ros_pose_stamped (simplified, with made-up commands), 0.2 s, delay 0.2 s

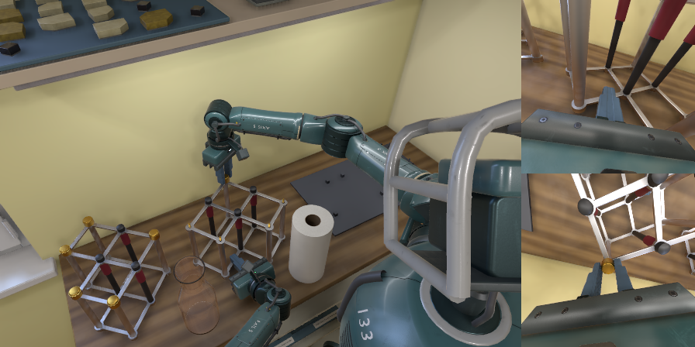R 607 -275 186, 1 0 -100, 2 100 0, 23. L 494 -144 26, 88 -39 -29, -40 -92 1, 0. Base. Camera 123 308 906, 38 -62 -69, -85 -52 -1
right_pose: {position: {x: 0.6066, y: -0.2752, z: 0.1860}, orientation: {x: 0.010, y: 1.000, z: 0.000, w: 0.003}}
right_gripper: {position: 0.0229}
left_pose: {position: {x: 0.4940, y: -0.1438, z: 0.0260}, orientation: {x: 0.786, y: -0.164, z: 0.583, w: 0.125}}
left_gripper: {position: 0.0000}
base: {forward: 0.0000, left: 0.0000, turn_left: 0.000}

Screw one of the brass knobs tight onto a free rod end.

right_pose: {position: {x: 0.6080, y: -0.2755, z: 0.1850}, orientation: {x: 0.224, y: 0.975, z: -0.001, w: 0.003}}
right_gripper: {position: 0.0149}
left_pose: {position: {x: 0.4936, y: -0.1416, z: 0.0171}, orientation: {x: 0.794, y: -0.165, z: 0.573, w: 0.121}}
base: {forward: 0.0001, left: 0.0000, turn_left: 0.000}
